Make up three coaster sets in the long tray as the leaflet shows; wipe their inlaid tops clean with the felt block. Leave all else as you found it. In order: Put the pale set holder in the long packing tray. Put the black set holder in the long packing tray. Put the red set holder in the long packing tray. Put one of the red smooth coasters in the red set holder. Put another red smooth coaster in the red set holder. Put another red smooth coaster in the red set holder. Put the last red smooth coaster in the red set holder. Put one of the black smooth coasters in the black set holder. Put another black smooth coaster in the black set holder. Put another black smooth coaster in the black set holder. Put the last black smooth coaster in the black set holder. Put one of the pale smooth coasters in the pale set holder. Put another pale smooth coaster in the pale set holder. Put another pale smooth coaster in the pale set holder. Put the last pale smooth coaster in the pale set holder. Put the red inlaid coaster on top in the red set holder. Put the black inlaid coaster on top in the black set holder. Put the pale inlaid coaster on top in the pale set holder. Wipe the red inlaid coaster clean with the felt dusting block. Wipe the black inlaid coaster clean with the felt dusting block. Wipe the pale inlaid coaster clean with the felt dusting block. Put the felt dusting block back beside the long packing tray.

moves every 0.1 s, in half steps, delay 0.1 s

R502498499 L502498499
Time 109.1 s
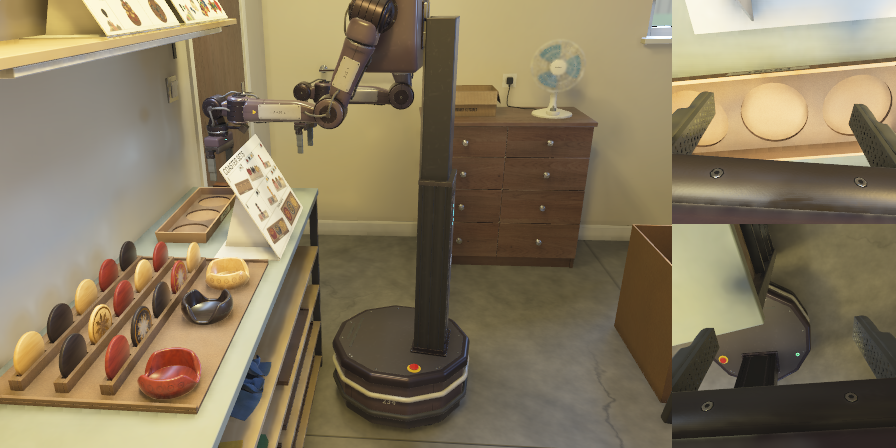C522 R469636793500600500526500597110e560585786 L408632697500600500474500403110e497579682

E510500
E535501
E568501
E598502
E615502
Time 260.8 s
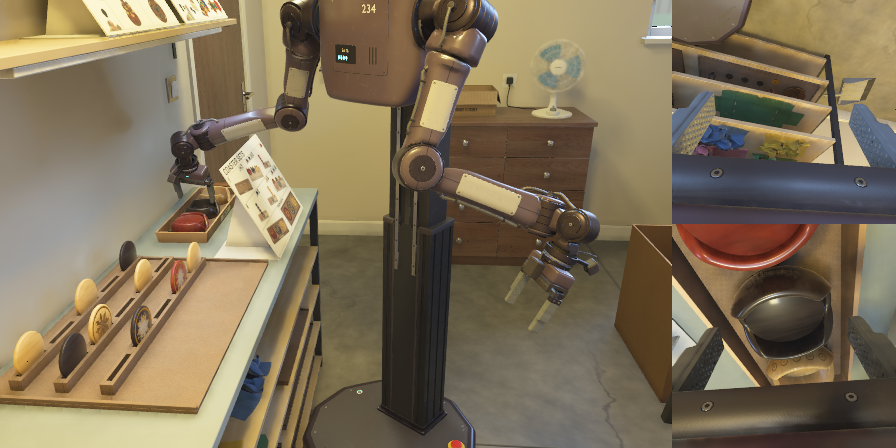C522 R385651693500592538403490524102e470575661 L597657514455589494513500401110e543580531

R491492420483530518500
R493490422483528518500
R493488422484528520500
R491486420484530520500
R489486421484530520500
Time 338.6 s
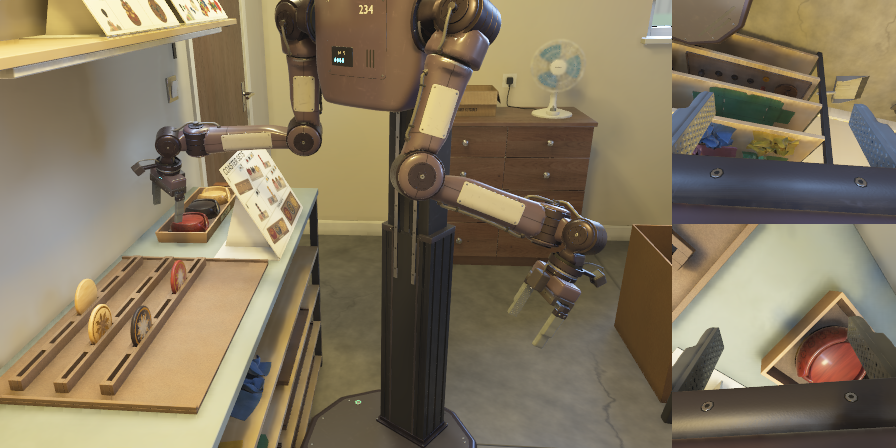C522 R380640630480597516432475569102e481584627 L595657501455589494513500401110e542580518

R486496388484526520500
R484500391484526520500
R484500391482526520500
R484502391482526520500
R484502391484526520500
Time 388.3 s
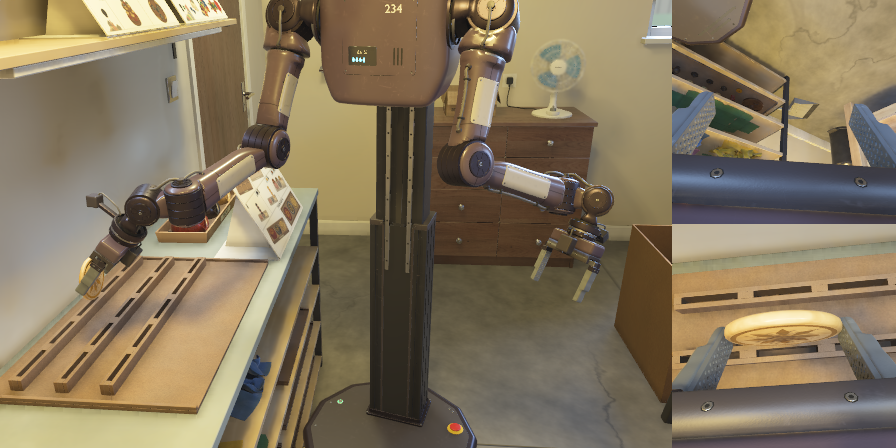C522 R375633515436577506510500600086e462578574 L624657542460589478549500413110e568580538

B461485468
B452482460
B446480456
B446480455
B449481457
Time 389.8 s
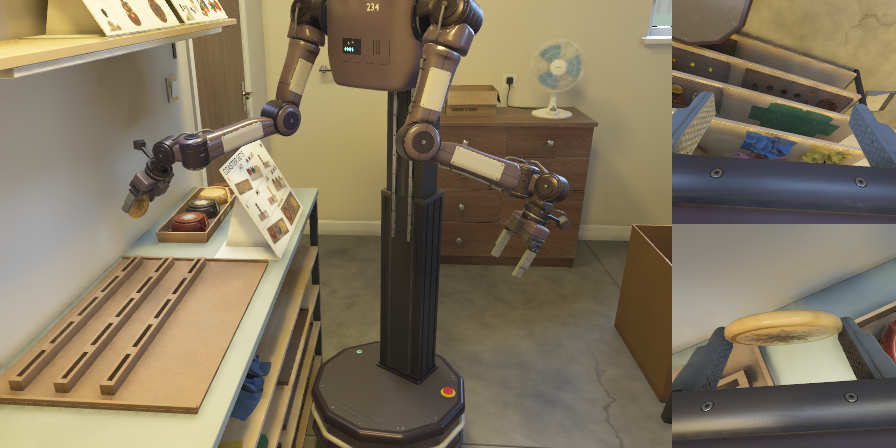C522 R360633638442577528543500590086e462579661 L604657579455589493516500401110e551580591

B454466456
B459470460
R501498487502500501500 B467477467
B478484478
B490492489
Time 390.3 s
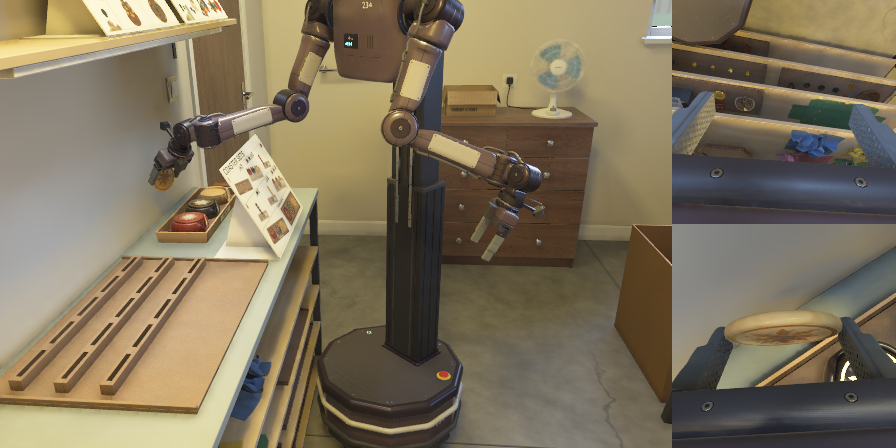C522 R362633694447577536556500583086e466578702 L593656599454589499501500400110e543580620

hold
hold
hold
hold
hold
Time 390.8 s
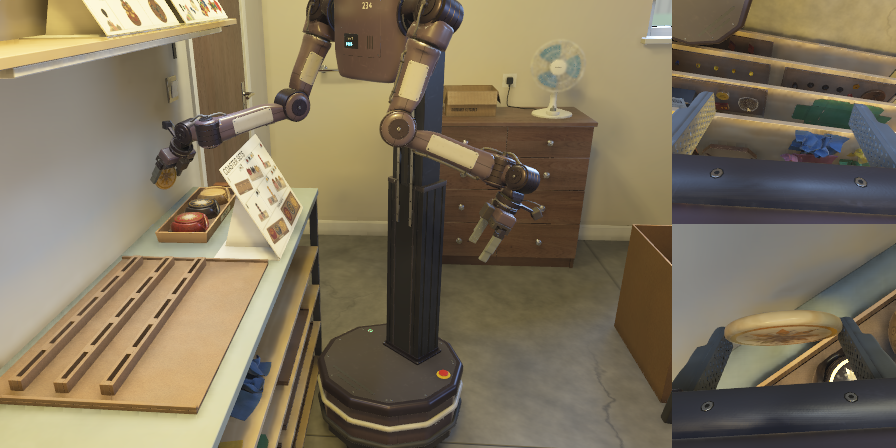C522 R362633695447576537557500582086e466578706 L592657598454589500500501400110e542580623

hold
hold
hold
R501498497
hold
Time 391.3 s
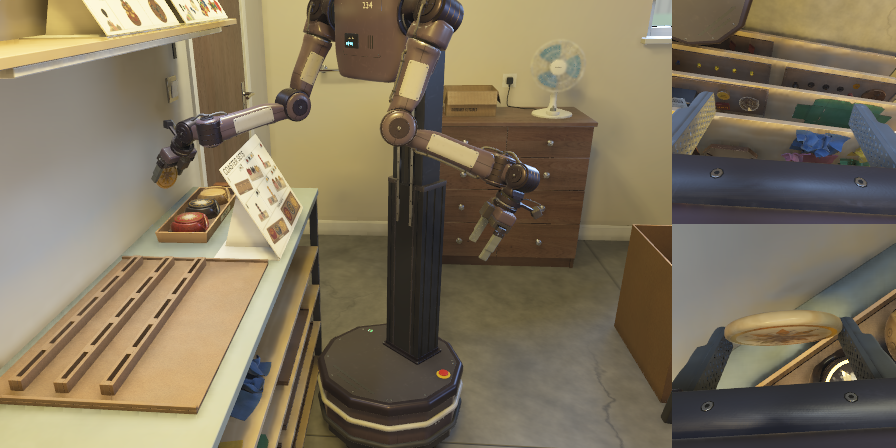C522 R362633697447577537557500582086e467578707 L593657599454589500500500400110e542580623

R505500509497502499500
R510504518492508496500
R516508528485514493500
R524514538477520489500
R528516543474524488500
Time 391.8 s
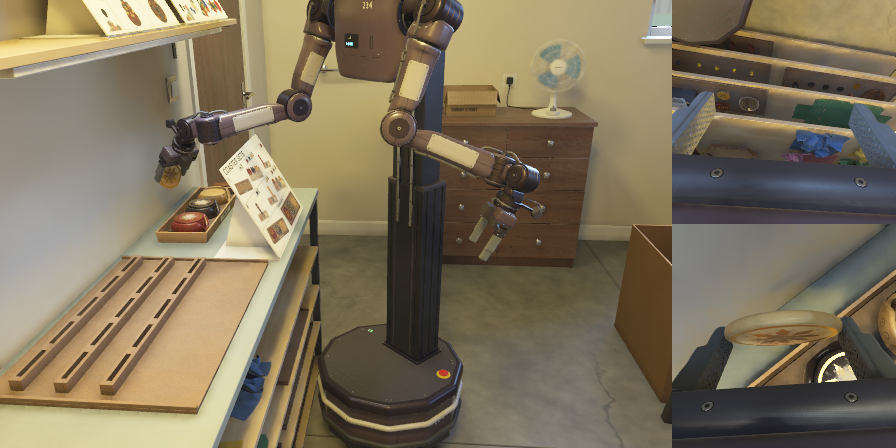C522 R364634701453582534563504577086e468579708 L593657599454589500500500400110e542580623

R529516545474524488500
R529516545474524488500
R529516545472526487500
R529516545472526487500
R529514545474524488500
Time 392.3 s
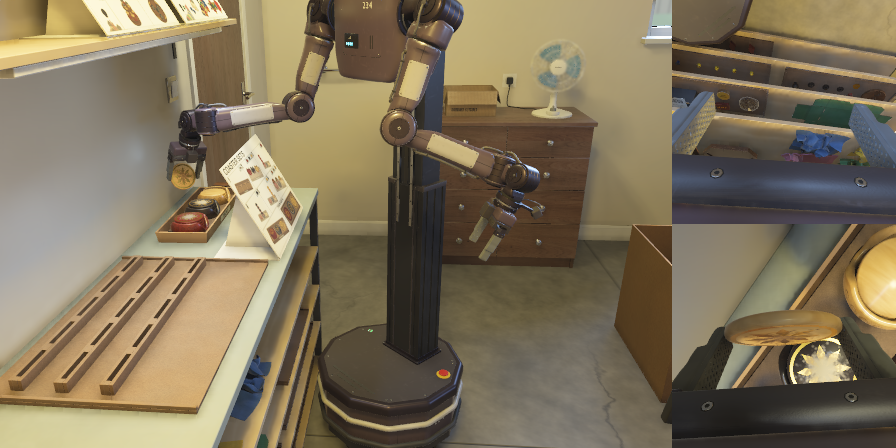C522 R372639713471593520581513557086e471580709 L593657599454589500500500400110e542580623

R528514543474524488500
R526514544474524488500
R526512544474524488500
R526512544473524489500
R526512542473524489500
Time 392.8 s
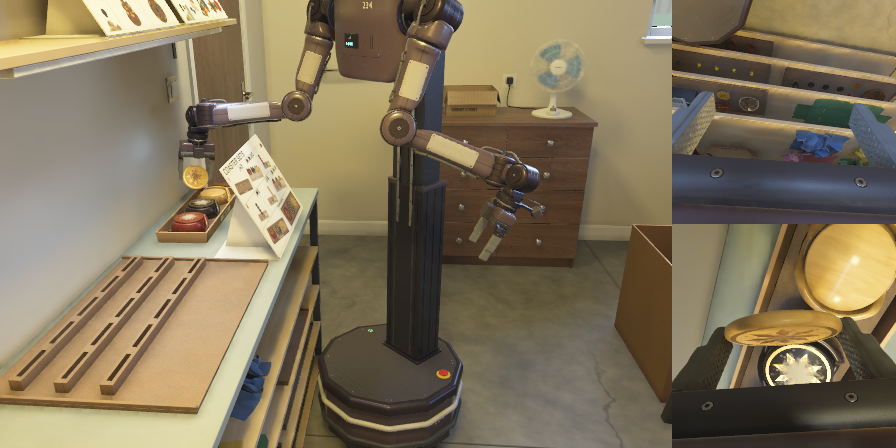C522 R379643725485599501593514534086e470580709 L593657599454589500500500400110e542580623

R527512541474524486500
R527512541474526486500
R526512542474524488500
R526512542474524488500
R526510542474524488500
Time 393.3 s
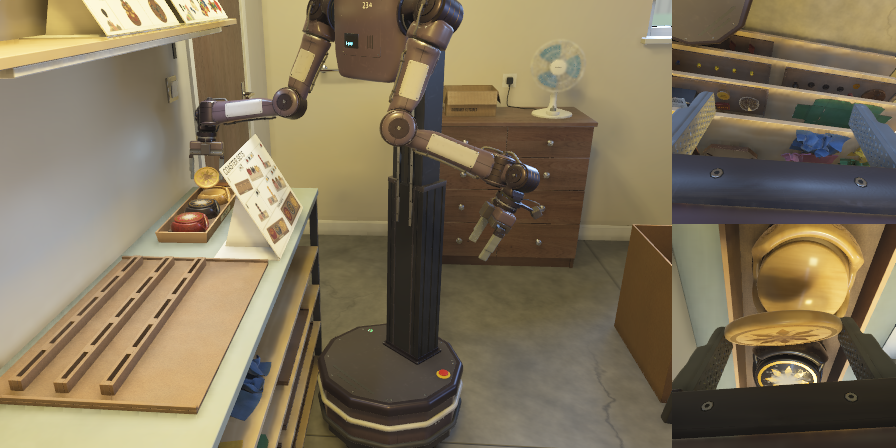C522 R386647736495597478599507508086e464578711 L593657599454589500500500400110e542580623

R520508533480520490500
R515504524485514493500
R509500514
R506498504497502499500
hold
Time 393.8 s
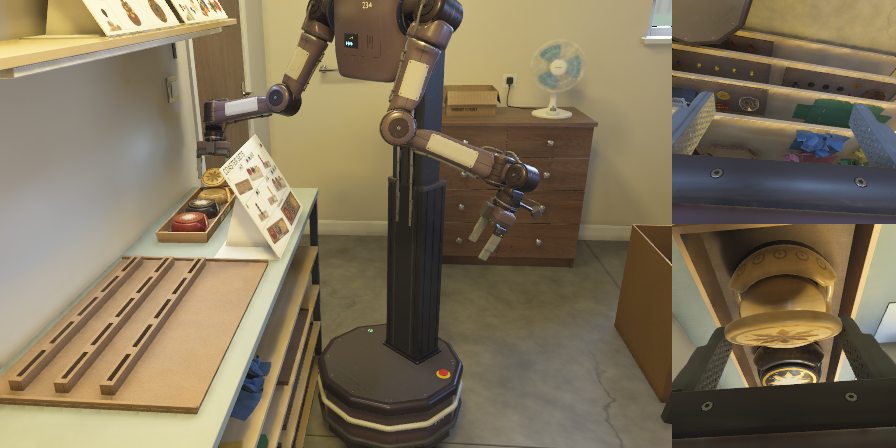C522 R389649743498593464600500494086e459576717 L593657599454589500500500400110e542580623

R502498499
hold
R500506489
R500516477
R500530470
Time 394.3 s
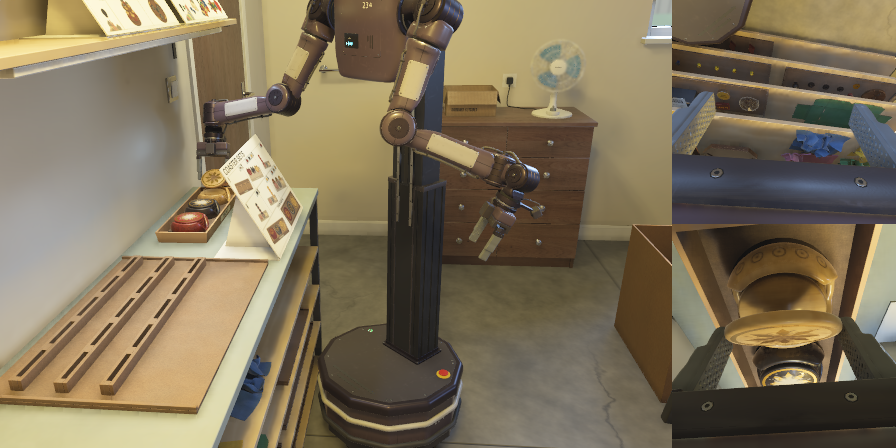C522 R389651741498593464600500494086e459576716 L593657599454589500500500400110e542580623

R501538474
R502534482
R503522490501500502510
R503512497
hold
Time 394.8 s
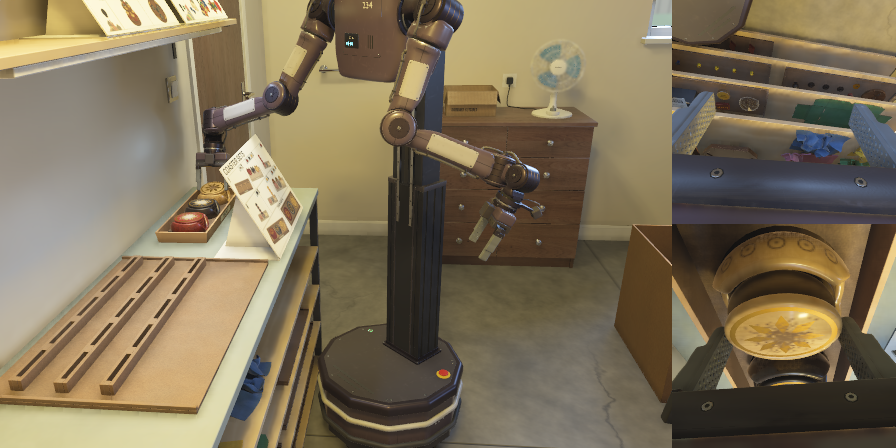C522 R389658737497593464600501494087e457574713 L593657599454589500500500400110e542580623

R502502499
hold
hold
hold
R504486501
R505472507502500499479
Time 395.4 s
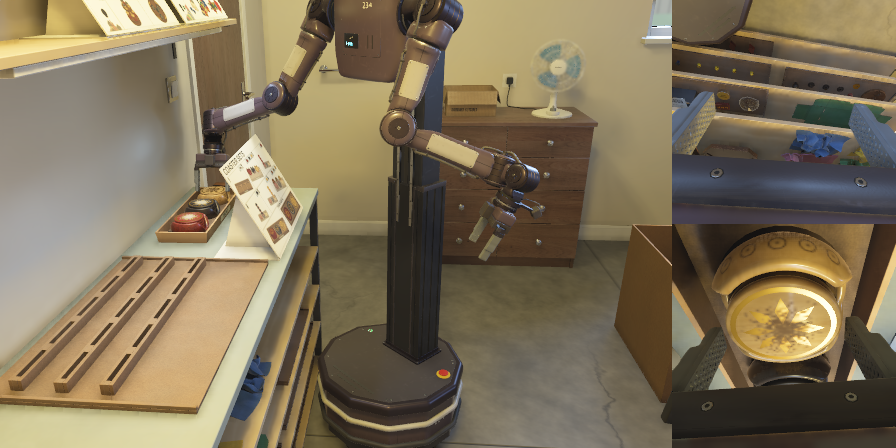C522 R389659736497593464600500494097e457574712 L593657599454589500500500400110e542580623

R502464535510502499500
R503464569520504497500
R504468596527504497500
R503474609531504497500
R502478607531504497500
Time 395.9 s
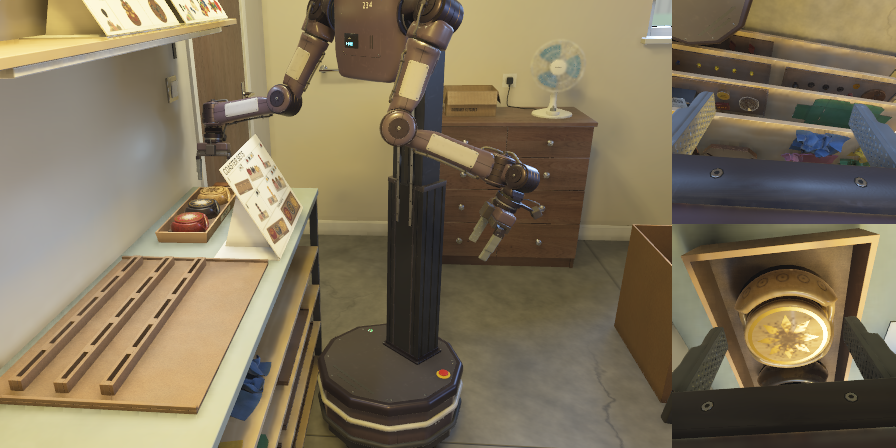C522 R389651750498597477600500491087e460577719 L593657599454589500500500400110e542580623

R504482594528506496500
R504486566520504497500
R503490539513502500500
R502494518
R502496506
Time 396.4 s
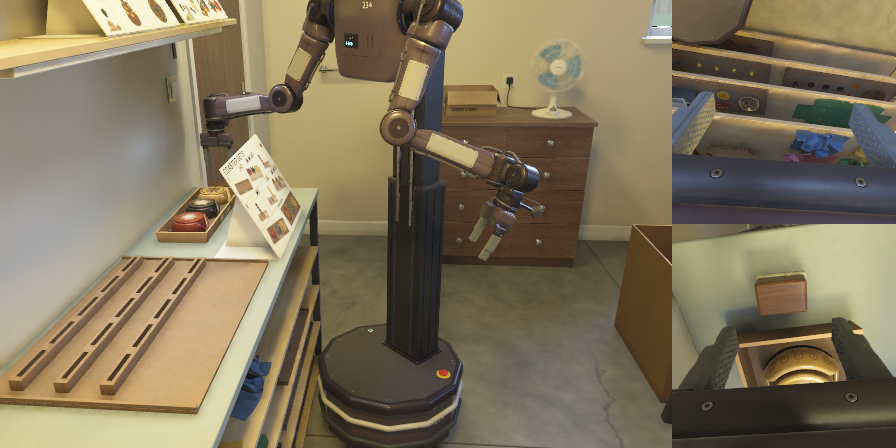C522 R389647772500600499599500488076e460577728 L593657599454589500500500400110e542580623

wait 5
R504498499
hold
hold
R502498499
R502500499
R502512499
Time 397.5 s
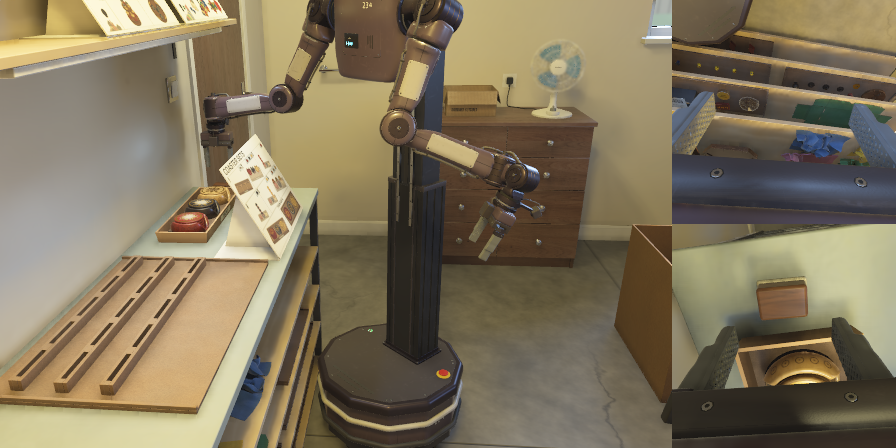C522 R389647772500600500599500488076e460577729 L593657599454589500500500400110e542580623

R502528499
R502556499
R502576499
R500576500
R500562500
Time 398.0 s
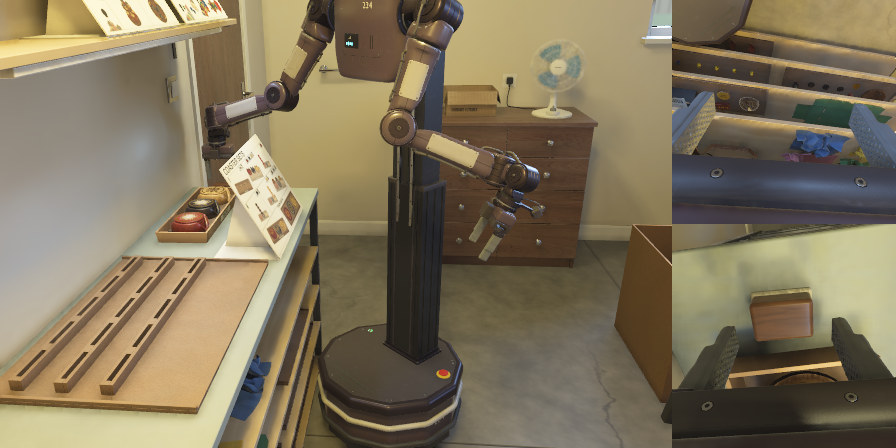C522 R389661772500600499599500487076e456575727 L593657599454589500500500400110e542580623

R502538499
R504516499501500502460
R504506501500500500460
R504502501502500499460
hold
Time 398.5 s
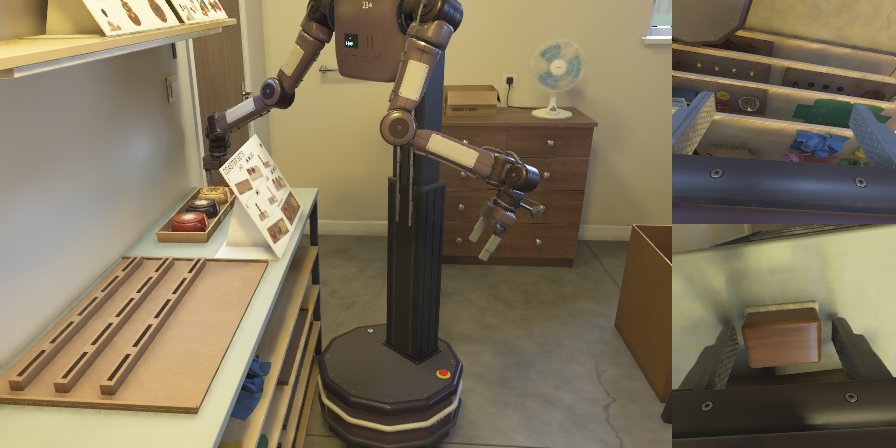C522 R389669772500600500599500488074e453573729 L593657599454589500500500400110e542580623

R502498499500500500460
R502498499500500500460
R502498499500500500490
R502498499500500500490
R502498499500500500490
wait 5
R503482501
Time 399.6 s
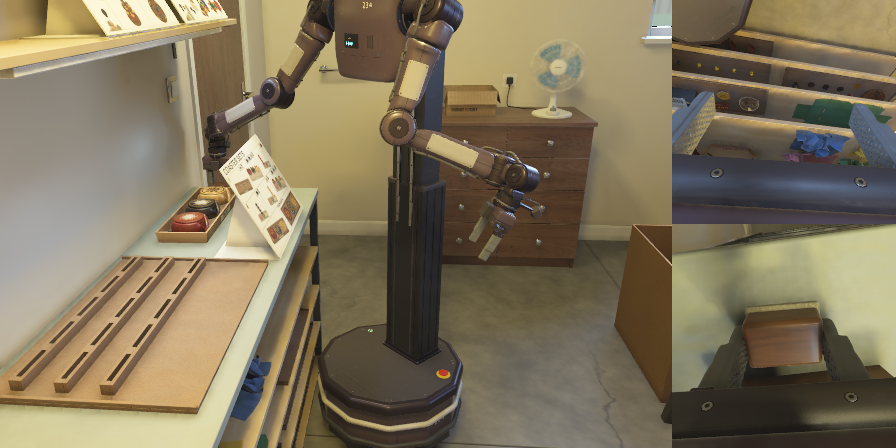C522 R389669772500600500599500488055e453572729 L593657599454589500500500400110e542580623

R503462501
R504434499
R504414486
R498430448
R498462411500498500500
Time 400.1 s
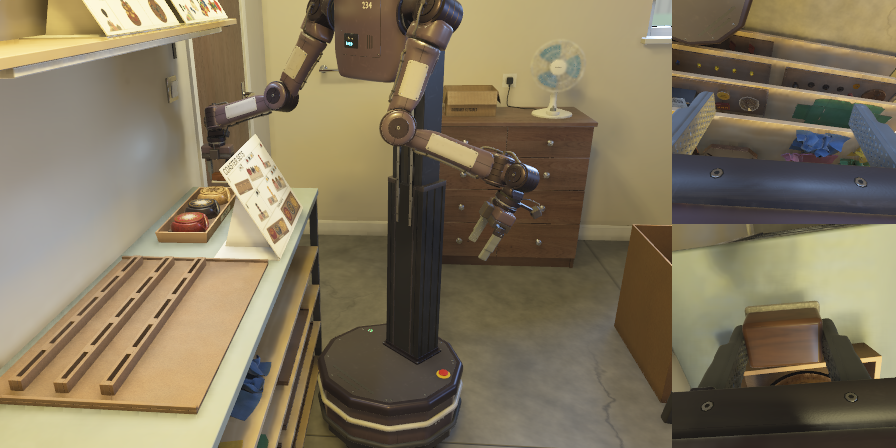C522 R389656771500600501599500487055e457575726 L593657599454589500500500400110e542580623

R496484393
R495494389
R495498389498498501500
R495498389
R495498391500498500500
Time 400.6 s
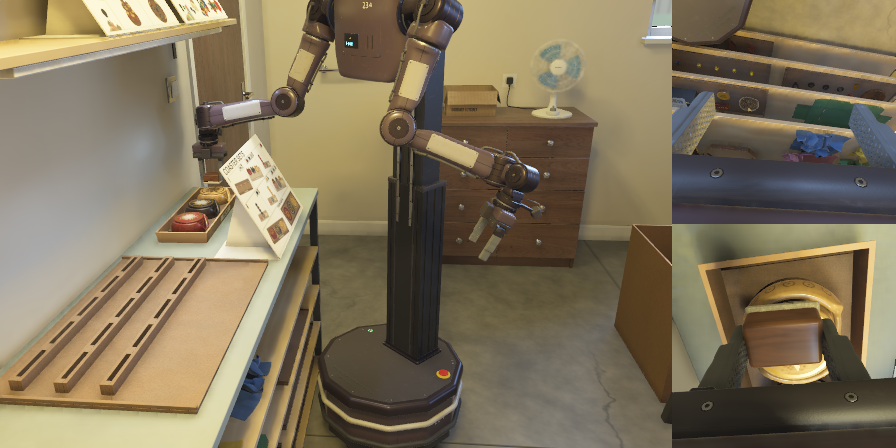C522 R387651743500600500599500489055e463578714 L593657599454589500500500400110e542580623

R497498391
R497498391500498500500
R495496391
R495494391e496484459
R495494389500498500500
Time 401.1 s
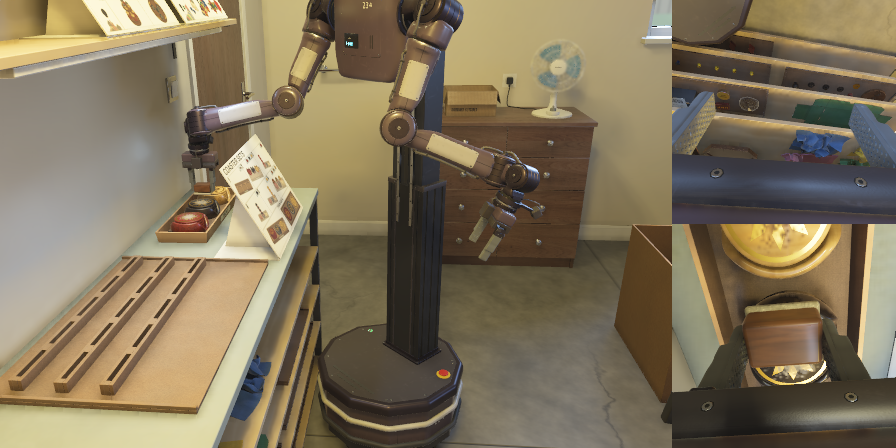C522 R386651713500600501600500491055e464575701 L593657599454589500500500400110e542580623

R495494391
R495494391498498501500
R495494396
R496494404
R497494427500498500500
